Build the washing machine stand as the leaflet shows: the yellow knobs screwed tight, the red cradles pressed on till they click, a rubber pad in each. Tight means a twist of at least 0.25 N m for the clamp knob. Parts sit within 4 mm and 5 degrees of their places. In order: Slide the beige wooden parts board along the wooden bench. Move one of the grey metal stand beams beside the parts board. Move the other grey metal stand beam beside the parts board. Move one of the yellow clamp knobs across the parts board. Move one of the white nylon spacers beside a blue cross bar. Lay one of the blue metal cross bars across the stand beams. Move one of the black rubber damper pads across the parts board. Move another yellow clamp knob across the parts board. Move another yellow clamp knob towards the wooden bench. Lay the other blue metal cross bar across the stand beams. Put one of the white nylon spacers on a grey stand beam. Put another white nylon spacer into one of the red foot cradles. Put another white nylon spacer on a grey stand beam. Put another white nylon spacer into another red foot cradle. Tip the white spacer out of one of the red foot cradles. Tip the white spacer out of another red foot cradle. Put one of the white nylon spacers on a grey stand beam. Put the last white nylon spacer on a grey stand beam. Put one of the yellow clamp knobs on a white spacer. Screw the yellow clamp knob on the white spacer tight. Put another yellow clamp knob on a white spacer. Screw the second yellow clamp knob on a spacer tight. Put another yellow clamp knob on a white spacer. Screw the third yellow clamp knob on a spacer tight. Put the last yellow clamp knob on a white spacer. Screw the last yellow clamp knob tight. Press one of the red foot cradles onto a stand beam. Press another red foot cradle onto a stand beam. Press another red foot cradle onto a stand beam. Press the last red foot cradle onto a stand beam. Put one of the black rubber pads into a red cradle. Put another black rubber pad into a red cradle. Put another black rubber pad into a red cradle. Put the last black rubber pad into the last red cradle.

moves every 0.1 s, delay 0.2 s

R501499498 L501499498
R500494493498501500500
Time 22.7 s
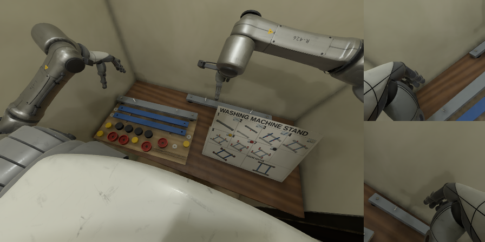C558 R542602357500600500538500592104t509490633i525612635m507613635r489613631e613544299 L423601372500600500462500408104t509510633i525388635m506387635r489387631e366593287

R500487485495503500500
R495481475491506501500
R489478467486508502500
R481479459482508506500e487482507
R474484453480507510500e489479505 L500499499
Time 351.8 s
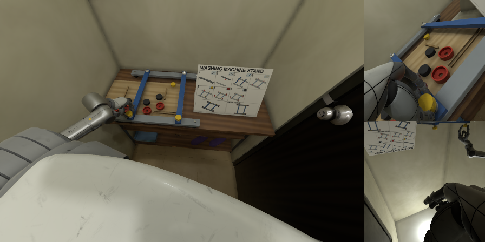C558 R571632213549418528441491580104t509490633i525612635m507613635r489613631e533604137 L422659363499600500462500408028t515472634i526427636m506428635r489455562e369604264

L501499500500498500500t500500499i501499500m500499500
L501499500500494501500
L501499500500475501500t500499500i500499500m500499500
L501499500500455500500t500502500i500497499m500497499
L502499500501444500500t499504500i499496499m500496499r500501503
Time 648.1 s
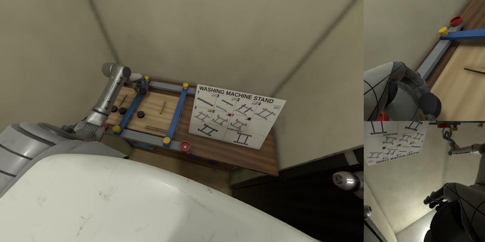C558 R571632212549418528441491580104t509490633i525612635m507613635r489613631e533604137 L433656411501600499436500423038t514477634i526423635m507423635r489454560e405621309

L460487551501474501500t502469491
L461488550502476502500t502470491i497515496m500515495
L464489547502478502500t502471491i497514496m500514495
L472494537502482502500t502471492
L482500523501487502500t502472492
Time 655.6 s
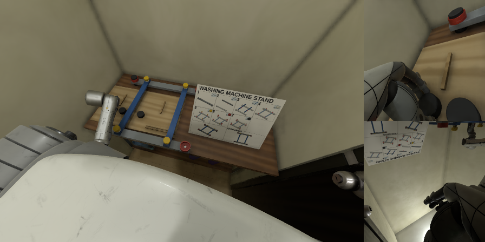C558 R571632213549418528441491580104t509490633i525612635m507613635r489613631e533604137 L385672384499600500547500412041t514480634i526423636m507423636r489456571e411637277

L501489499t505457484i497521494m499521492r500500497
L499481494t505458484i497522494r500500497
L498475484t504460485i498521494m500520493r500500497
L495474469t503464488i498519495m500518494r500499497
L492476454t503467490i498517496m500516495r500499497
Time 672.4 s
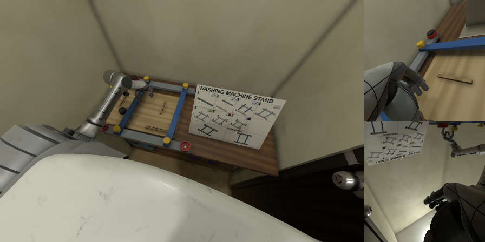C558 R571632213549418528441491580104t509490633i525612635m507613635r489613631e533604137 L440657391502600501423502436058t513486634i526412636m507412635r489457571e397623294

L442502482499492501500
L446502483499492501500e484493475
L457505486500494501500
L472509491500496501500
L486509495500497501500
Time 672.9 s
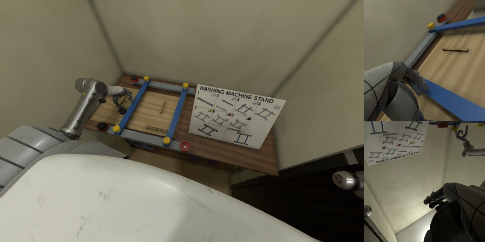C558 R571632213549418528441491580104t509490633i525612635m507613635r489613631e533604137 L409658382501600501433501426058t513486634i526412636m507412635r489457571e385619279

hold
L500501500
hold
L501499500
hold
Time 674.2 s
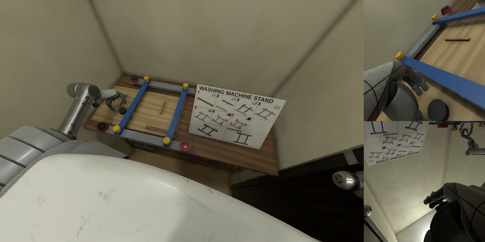C558 R571632213549418528441491580104t509490633i525612635m507613635r489613631e533604137 L401661380500600501436501423058t513486634i526412636m507412635r489457571e383619276

L502522500
L501519501
L501515500
L501510499
L501505499
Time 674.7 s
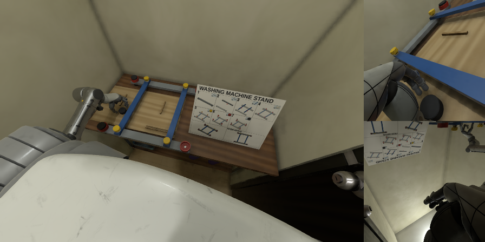C558 R571632213549418528441491580104t509490633i525612635m507613635r489613631e533604137 L402670380500600500436500423058t513486634i526412636m507412635r489457571e386621276

hold
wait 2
Lt501496500i500504500m500503500
Lt501493500i500507500m500507500
Lt502490500i500510500m500510500
Lt502489500i500510500m500511500
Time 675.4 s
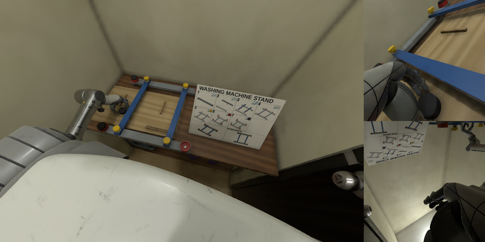C558 R571632213549418528441491580104t509490633i525612635m507613635r489613631e533604137 L402672380500600500436500423057t513486634i526413636m506413635r489457571e387622276

Lt501497500i500506500m500505500
Lt500495499i499504499m500503499
Lt502477494i498511497m500510496r500500497
Lt504462487i498518495m500517494
L501495500t505458484i498521494m499519493r500500497
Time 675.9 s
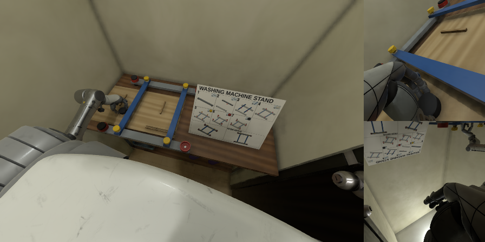C558 R571632213550418528441491580104t509490633i525612635m507613635r489613631e533604137 L402672380500600500436500423040t514479634i526423636m506422635r489457571e386622276

L501488500t505458484i497523493m499521492r500500497
L501477500t504459484r500500497
L502465500t504461486i497522494m500520493r500500497
L513462497500505500500t503465488i498520495m500518494r500499497e492492504
L534469494500515500500t503468490i498518496m500516495r500499497
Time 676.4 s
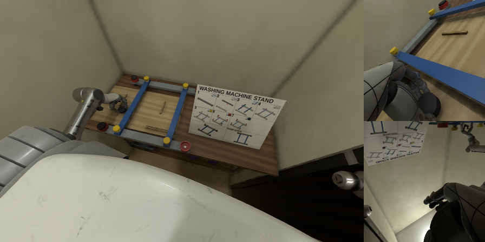C558 R571632213549418528441491580104t509490633i525612635m507613635r489613631e533604137 L402668380500600500437500423037t514476634i526423635m506423635r489457566e385620276

L552480491500522500500t502472492i498516496m500514495r500499497
L561489490500526500500t502475493i498514496m500512496
L562495488499528499500t501478495i498513497m500511497r500499498
L559497488499530499500t501479495i498511497m500510497e508499525
L556497486500532499500t501479495r499499499e509499526
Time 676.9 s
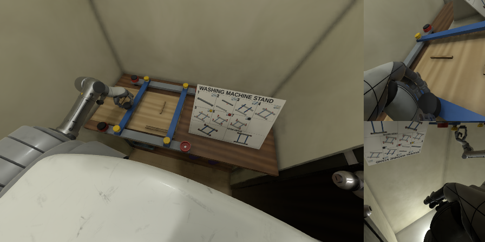C558 R571632213550418528441491580104t509490633i525612635m507613635r489613631e533604137 L420655376499600501418500442038t514477634i526423636m507423635r489455562e383617280

L555497482500533499500t501476494i499512497m500511496r499499499e509498526
L555497477499533499500t502472492i498514496m500513495e510499526
L556497472499533499500t502469491i498516496m499515495e514501525
L556497467500532500500t503468490e517503523
L556496464500530500500t503467490i498516496e519505521
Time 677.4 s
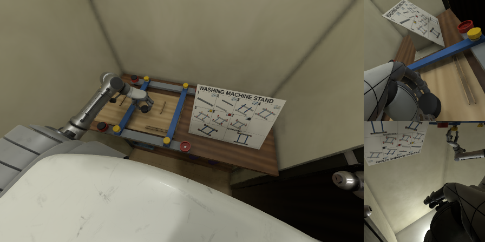C558 R571632213550418528441491580104t509490633i525612635m507613635r489613631e533604137 L448654368500600500400500494038t514477634i526424635m507423635r488454560e387616292

L556497461499529499500t503467490e522507520
L554497460499527499500t503468490e525508520
L553497459499526499500t502469491e527509518
L552497457499524499500t502470491m500514495e531510518
L551496456499523500500t502471491i498515496e534511516
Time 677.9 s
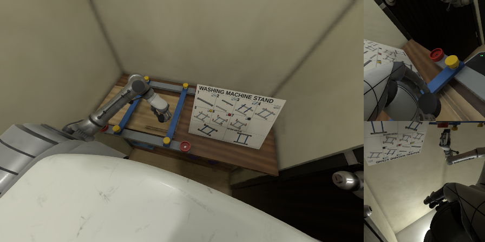C558 R571632213550418528441491580104t509490633i525612635m507613635r489613631e533604137 L475652349499600501411499545037t514477634i526424635m506423635r488454560e397619303

L550496455500522500500t502471492e537511515
L547496457500521499500t502472492m500513496e534504520
L543497459499520499500t502472492e530499524
L535498466499517499500t502472492e529499519
L525498474499513499500t502472492
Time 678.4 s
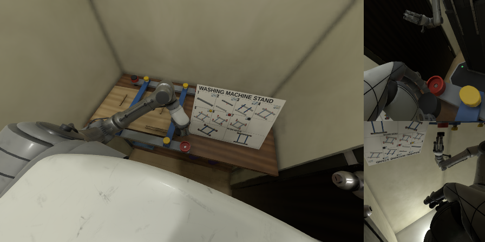C558 R571632213550418528441491580104t509490633i525612635m507613635r489613631e533604137 L501651327499600501436499577038t514477634i526424635m507423635r488454560e414624312

L515498484499508499500t502472492
L507499493t502472493i498514497
L502500498500501500500t502473493
Lt502473493
L499499500t502473493
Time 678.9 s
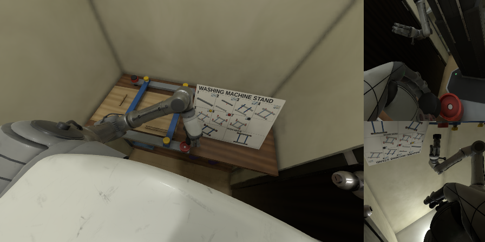C558 R571632213550418528441491580104t509490633i525612635m507613635r489613631e532604137 L512651316500600500453500588038t514477634i526423635m507423635r488454560e424624318

Lt502474493m500512496
Lt502474493i498513497
L499500499t502474493
L498500499t502473493
Lt502473493i498514497m499513496
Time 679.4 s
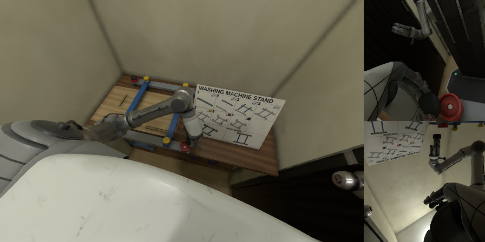C558 R571632213550418528441491580104t509490633i525612635m507613635r489613631e533604137 L512651316500600500453500588038t514477634i526424636m507423635r488454560e424624318

Lt502473493
Lt502473493
L499500499t502473493
L492505496t502474493m500512496
L486510492t502474493
L485512492t502474493i498513497
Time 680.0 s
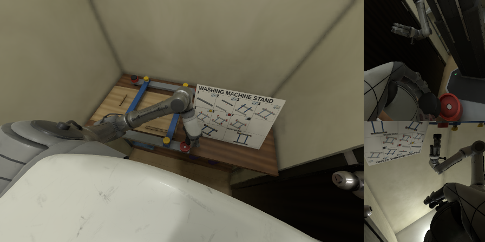C558 R571632213550418528441491580104t509490633i525612635m507613635r489613631e533604137 L511651316500600500453500588038t514477634i526424636m506423635r488454560e423624317

L488511494t502474493
L493510497t502474493
L498509498t502474493
L500508499t502474493
L500508499t502474493
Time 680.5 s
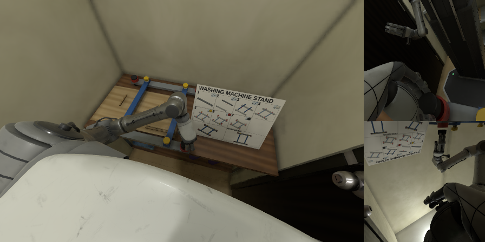C558 R571632213550418528441491580104t509490633i525612635m507613635r489613631e533604137 L506657313500600500453500588038t514477634i526423636m507423635r488454560e417625313

L500508500t502474493
L500507500t502474493
L500504500t502474493
Lt502474493
L500501500t502474493
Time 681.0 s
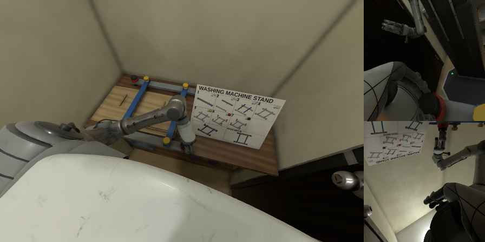C558 R571632213550418528441491580104t509490633i525612635m507613635r489613631e533604137 L505661313500600500453500588038t514477634i526423636m507423635r488454560e417626311

L500501500500500500500t502474493
Lt501480495i498510497m500509497
L500502500t500493499i499504499m500503499
Lt500501500i500499500m500499500
L500501500
L500499500i500498500m500499500
L500495500t500500499i500499500m500499500
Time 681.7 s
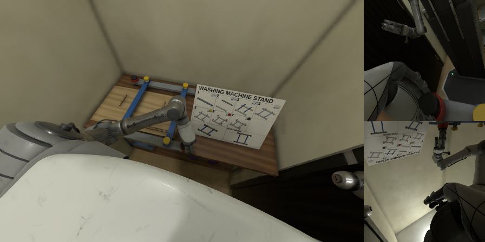C558 R571632213550418528441491580104t509490633i525612635m507613635r489613631e533604137 L506661313500600500453500588041t514479634i526423635m507422635r488454560e417626311

L500489500t500502500i500497500m500497500e502500501
L501480500t499506500i500493500m500493500r500501503
L502471501t499507500i500492500m500492500r500501506
L502461502t499504500m500495500r500501507
L502456502i499498500r501501506e500477531
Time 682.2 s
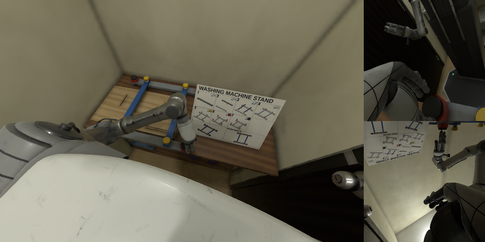C558 R571632213550418528441491580104t509490633i525612635m507613635r489613631e533604137 L506656313500600500453500588050t513483634i526417636m507416635r488454562e417625312

L500462499r501501505e497476529
L497473497t500499500r501501504
L497486497
hold
L500499499
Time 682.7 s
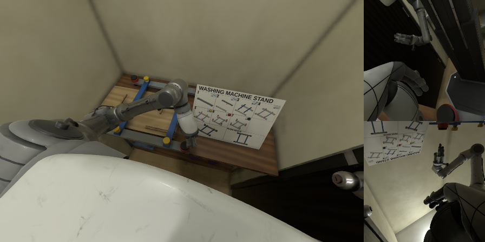C558 R571632213550418528441491580104t509490633i525612635m507613635r489613631e533604137 L505638313500600501453500588056t513485634i525413636m507413635r490456571e417617323

hold
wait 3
L501500499
hold
hold
hold
